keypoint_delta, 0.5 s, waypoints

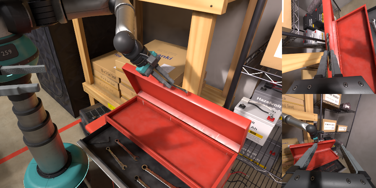R -247 232 384, 97 7 23, 24 -2 -97, 80. L 100 389 595, 68 73 8, -56 59 -58, 10. Camera 1376, -1 59 81, 100 1 0

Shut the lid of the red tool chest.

R500501500 L427573425525474527511481512
